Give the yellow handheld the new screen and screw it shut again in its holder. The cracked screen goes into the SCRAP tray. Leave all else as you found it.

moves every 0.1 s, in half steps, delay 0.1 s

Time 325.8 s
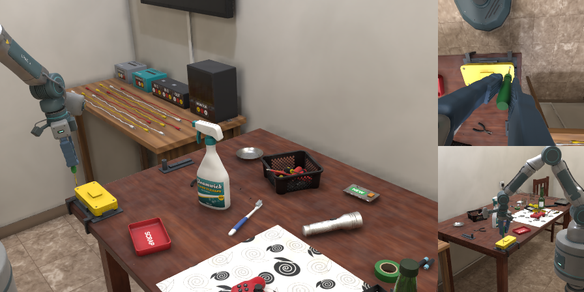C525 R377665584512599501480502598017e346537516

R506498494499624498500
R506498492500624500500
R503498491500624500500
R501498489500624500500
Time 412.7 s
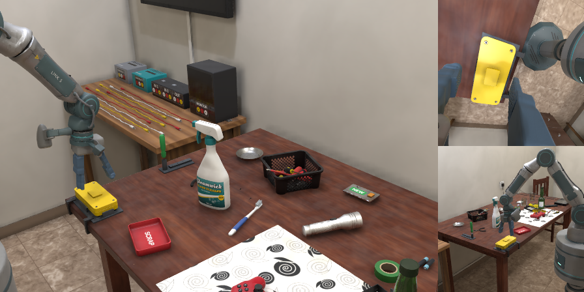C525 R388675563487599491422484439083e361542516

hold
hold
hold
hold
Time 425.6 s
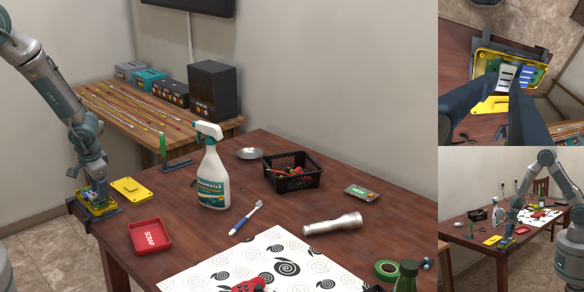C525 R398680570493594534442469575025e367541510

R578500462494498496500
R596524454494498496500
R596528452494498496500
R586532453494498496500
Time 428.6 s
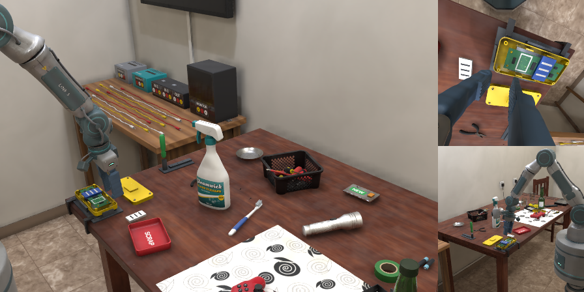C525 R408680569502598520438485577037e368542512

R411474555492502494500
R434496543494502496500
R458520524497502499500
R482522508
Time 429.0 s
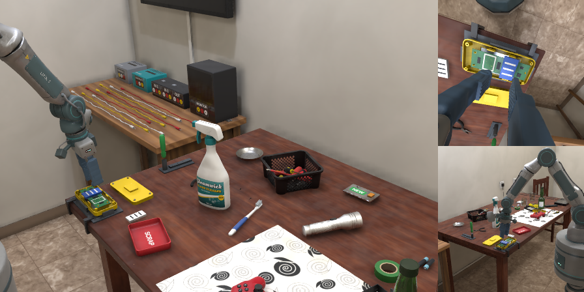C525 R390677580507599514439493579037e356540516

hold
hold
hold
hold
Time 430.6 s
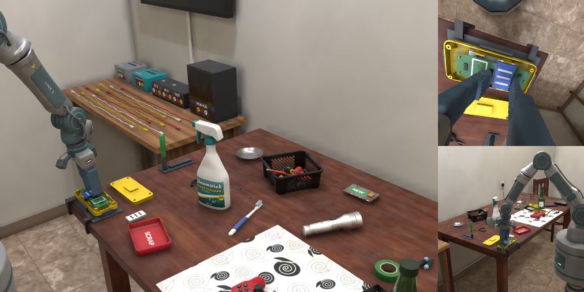C525 R389686581506599514439492579037e358545523

R497504499
hold
hold
R497498499500500500485
hold
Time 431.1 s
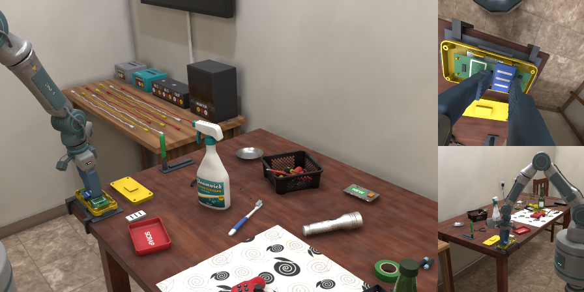C525 R389687581507599514439493579037e358546524

hold
hold
hold
hold
R499506498503500501500
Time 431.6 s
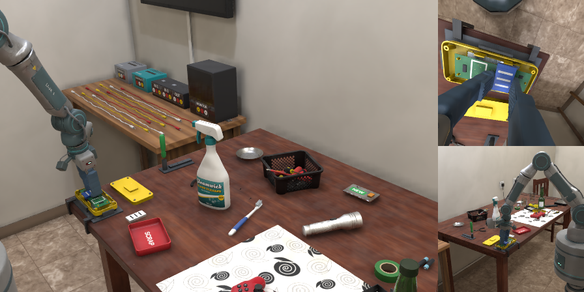C525 R389687581506599514439493579032e358546523

R501512496508502504500
R501516496511502509500
R501516496516502511500
R499516496514500510500
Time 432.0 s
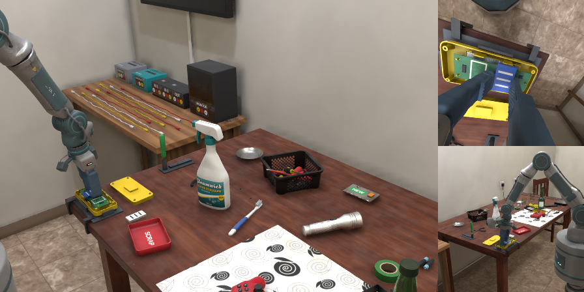C525 R389687581504598517440489579032e360546523

R497518497511500507500
hold
hold
hold
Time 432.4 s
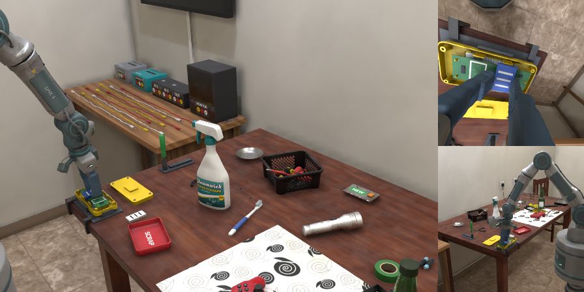C525 R389687581502598521440484579032e361545522

R497508499503500501500
R497494499500500500500
R497478499
R503464497
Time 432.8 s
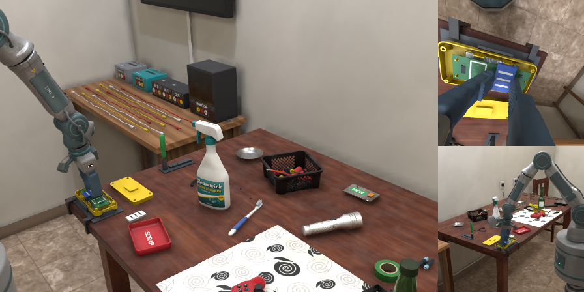C525 R389687581502598521440485579032e360545521

R525454492
R553458487499500498500
R584478481497498499500
R604500476
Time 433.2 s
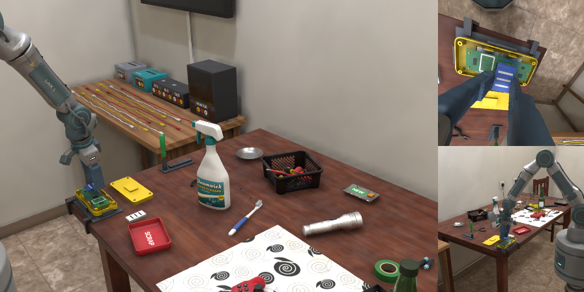C525 R394679580502598521441484579032e360542516

R613516473497498499500
R613516471497498497500
R613514471497498497500
R611516474497498497500
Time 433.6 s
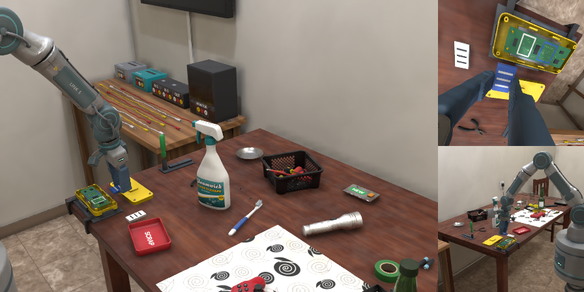C525 R416681575502598519439486578032e372547515

R608522475497498497500
R596530477
R562540484
R530546490499500498500
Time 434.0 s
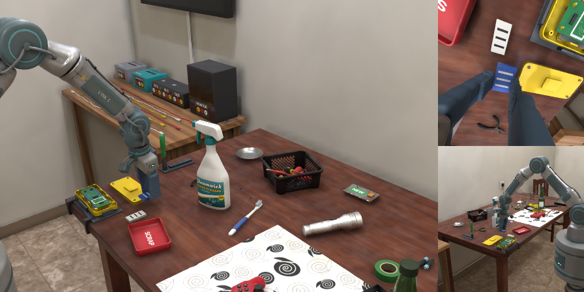C525 R438686570502598517438488577032e385555515

R507542496
R499530498
R497514499
R497504499
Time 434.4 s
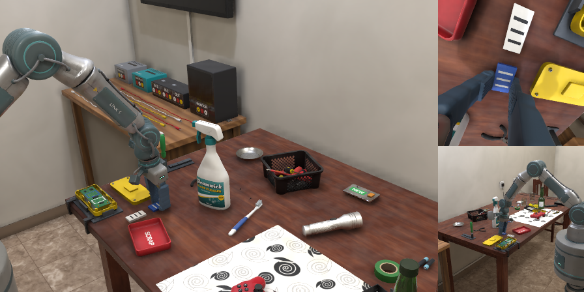C525 R442695569503599517438489577032e390561517

hold
hold
R497500499500500500510
R497498499500500500505
hold
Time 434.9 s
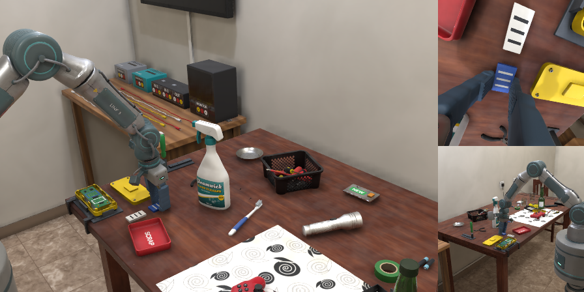C525 R442695569503599517438489577032e390562517

hold
hold
hold
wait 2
R496474499
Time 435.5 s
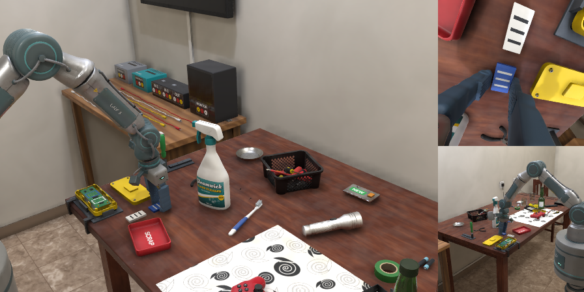C525 R442695569503599517438489577037e390561517

R490454501500500500533
R457442504
R422448505503502501500
R396456509503502503500
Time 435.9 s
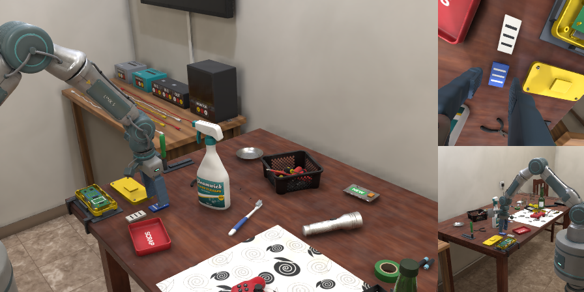C525 R437687569503599517438489577066e386557515

R387464508
R385470508501500504500
R385470508504502505500
R385470508504502505500
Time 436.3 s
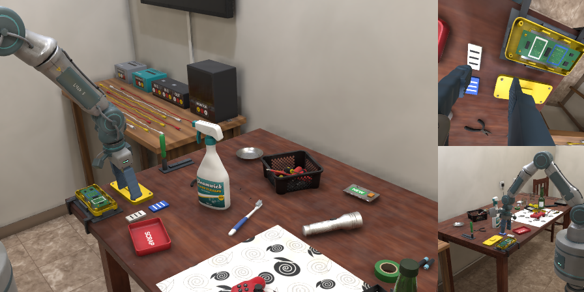C525 R415680571502598519439486578070e373546514

R389476507502502506500
R415498505501500504500
R448520502
R477522501
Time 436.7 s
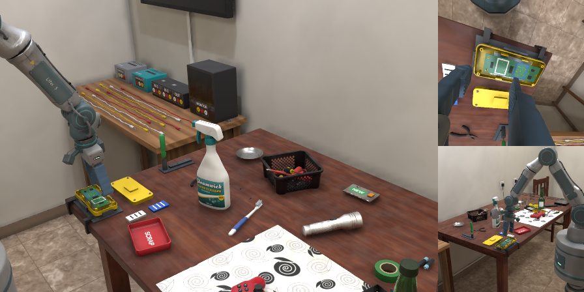C525 R395678573500598520440484578070e361540512

R492508501501500502500
hold
hold
hold
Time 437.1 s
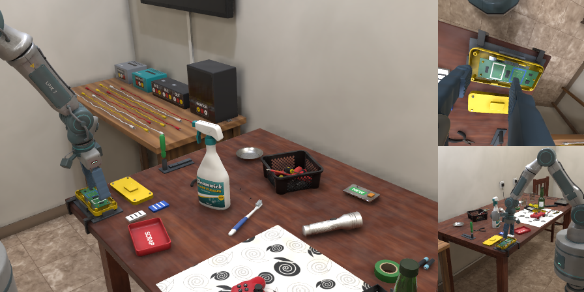C525 R394680573499598520440483578070e361541514

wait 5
R499514498
R499530496500502500500
R499534496
R499522498
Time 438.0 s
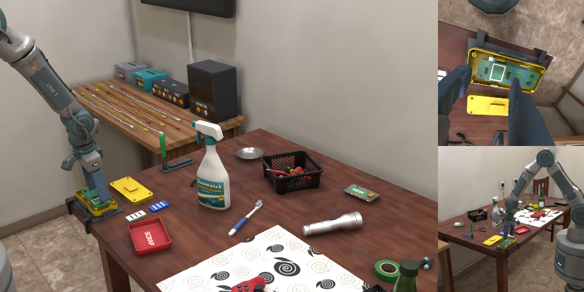C525 R394683573499598520441483579070e363542515

R499514498
R497512499
hold
R497500499
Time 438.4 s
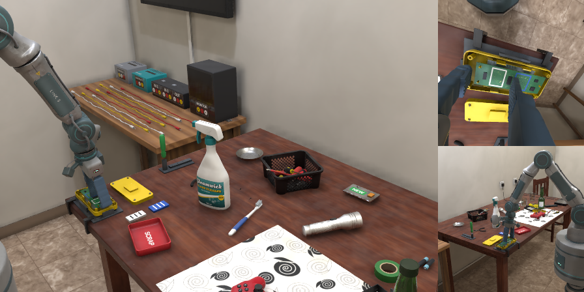C525 R394688573499598520441483579070e365545518

hold
hold
R499500498502500499491
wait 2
R497500499
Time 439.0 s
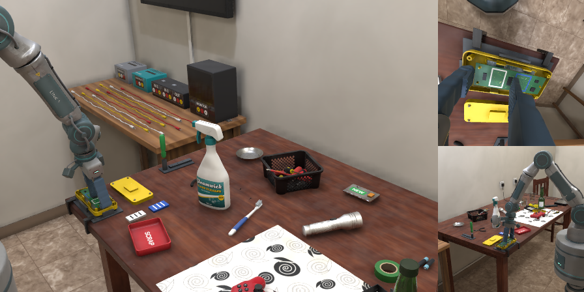C525 R394688573499598521441482579065e365545518

hold
R497500499500500500495
hold
hold
R497490499
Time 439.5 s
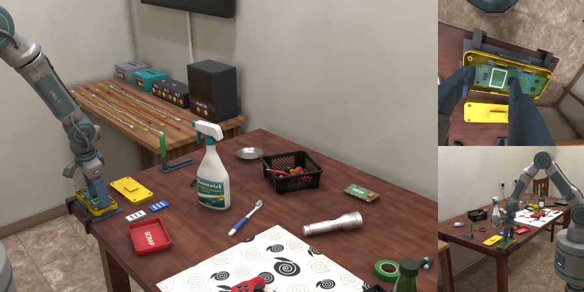C525 R394688573499598521441482579065e365545518

R497478499
R499464498
R503456501
R527458518500498500500
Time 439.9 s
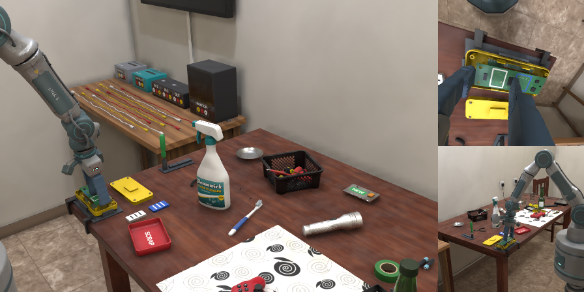C525 R394684573499598521441482579065e363543516

R555466539
R577486555500496500500
R585502560500496500500
R582516557
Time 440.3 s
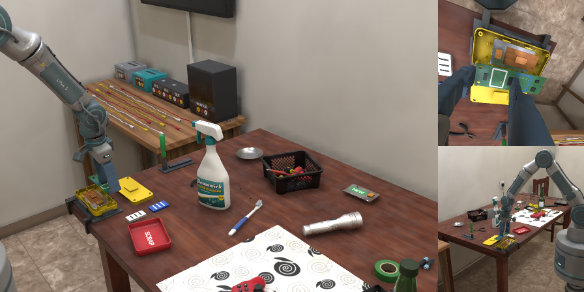C525 R403678580498598520440483578065e366544516

R573524550501498497500
R547536533501498497500
R522544516
R506540504
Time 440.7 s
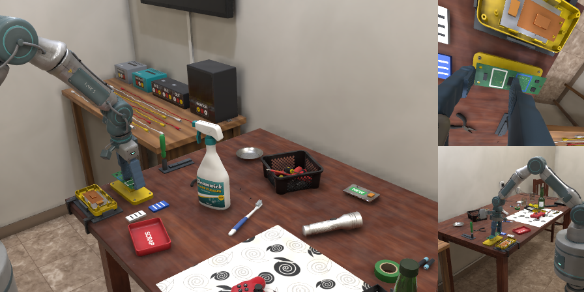C525 R418684590498598520438483577065e375555524

R499530498502500499500
R497514499
hold
hold
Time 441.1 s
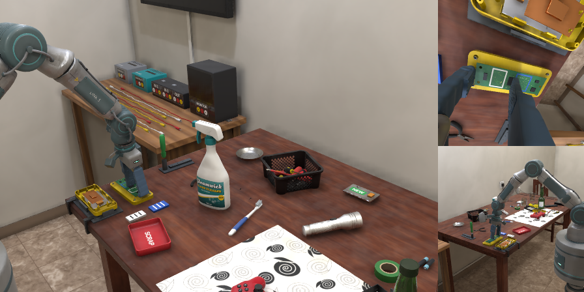C525 R419690591498598521438483577065e378559526

R497500499500500500510
R497498499500500500505
hold
hold
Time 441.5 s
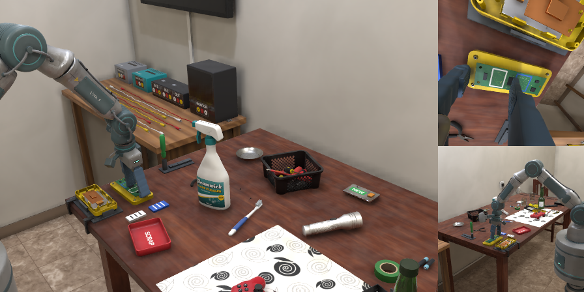C525 R419690591498598520438483577075e378559526

hold
hold
hold
R497480499
R492460496500500500461
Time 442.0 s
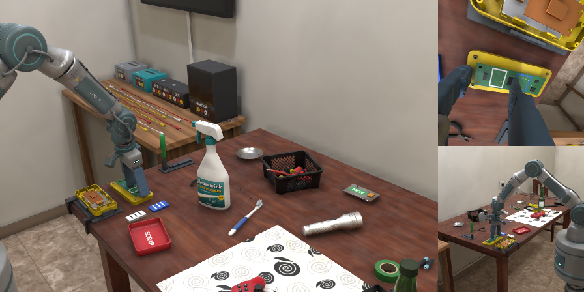C525 R419690591498598520438483577070e378559526

R468448487501500497500
R439452476503502497500
R416462469503504497500
R407472465504504499500
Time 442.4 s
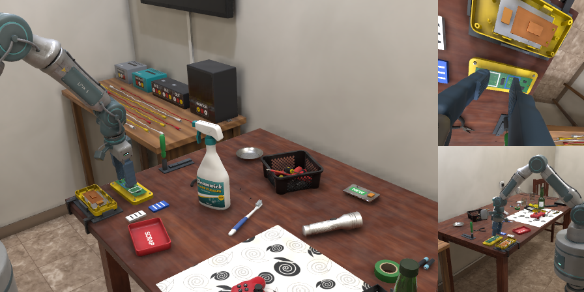C525 R411681588499598522439483577031e372551522

R403480462502504499500
R410486462501504497500
R434504471
R461524483
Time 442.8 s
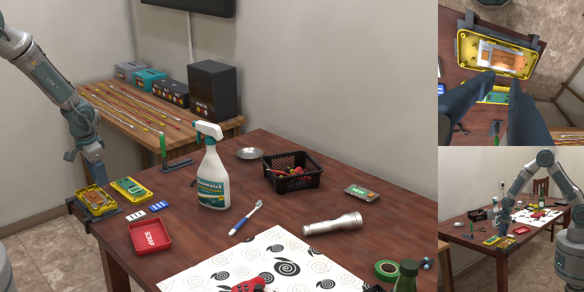C525 R395678582502597523440482578031e360542516

R485524494501500502500
hold
hold
hold
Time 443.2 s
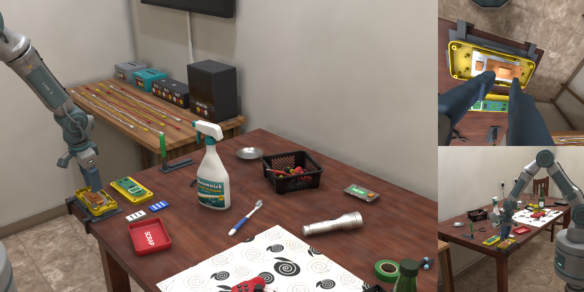C525 R390682580502597524441482579031e359542517

hold
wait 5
R497514499
R496530499
R496534499
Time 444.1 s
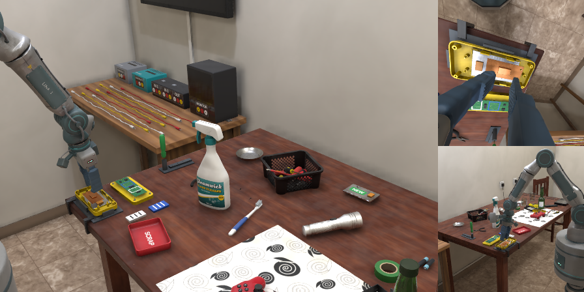C525 R390682580502597524441482578031e360542518

R497524499
R499514498
R499512498
hold
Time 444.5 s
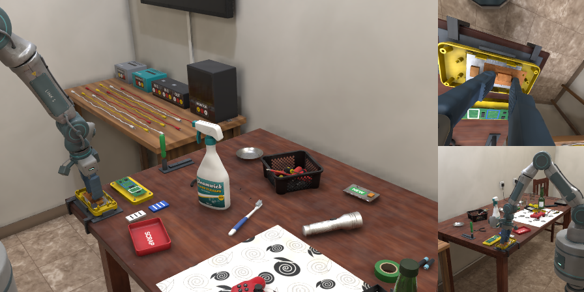C525 R390688580501597524441482578031e362546521

R497502499
hold
R497502499
hold
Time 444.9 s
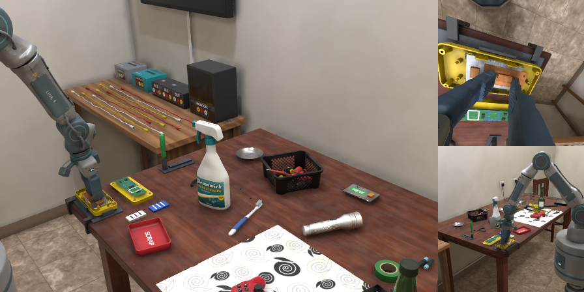C525 R390689580502597523441482579030e362546522

R497502499500502500492
hold
hold
hold
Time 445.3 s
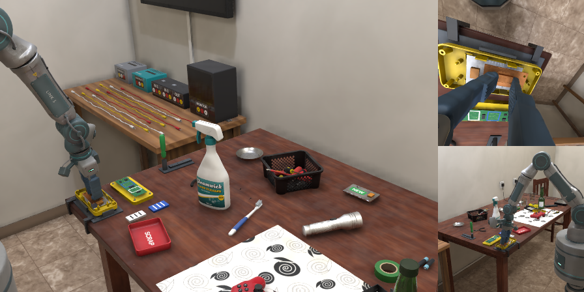C525 R390689580502597523441483579026e362546522

R498500501502500499500
R498500501502500499496
hold
hold
R498492501
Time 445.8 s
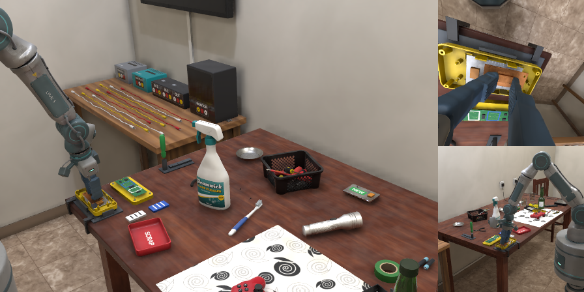C525 R390689580502597523441482579025e362546522

R497480499
R497464499
R503456501
R525458517
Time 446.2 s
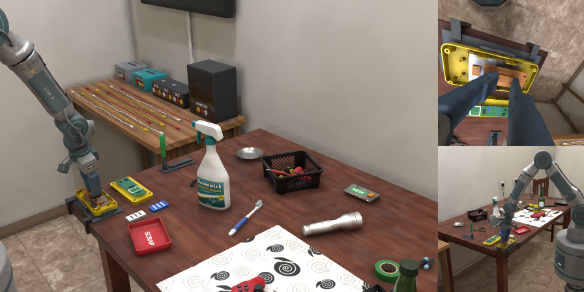C525 R390685580502597524441482579025e361544520

R552466536500498500500
R575484549
R586502556500498500500
R591510559
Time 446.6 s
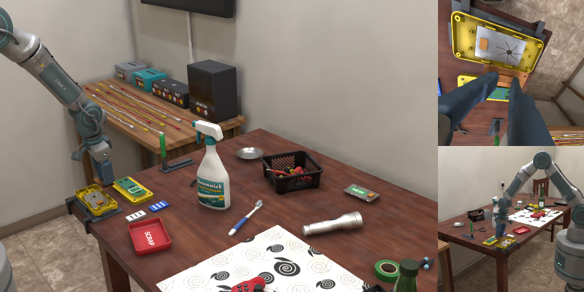C525 R401680587501597523440482578025e363545519

R591510559502498499500
R589510559
R588512557501498497500
R581518555501498497500
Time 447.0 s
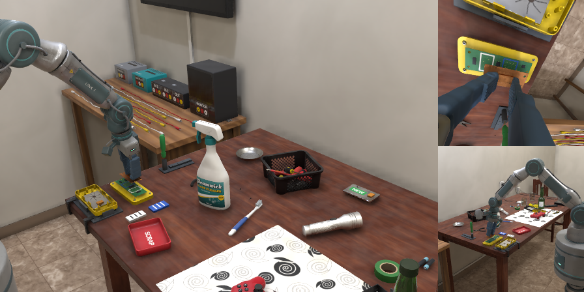C525 R420683600501597523440482578025e374556527

R573526548
R546538531
R521544514
R503540503
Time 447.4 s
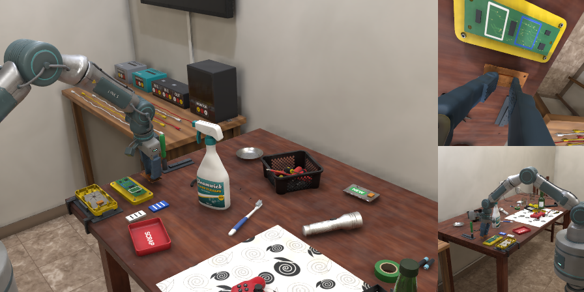C525 R433690608501597523439482577025e382570533

R499528498
R497514499
hold
hold
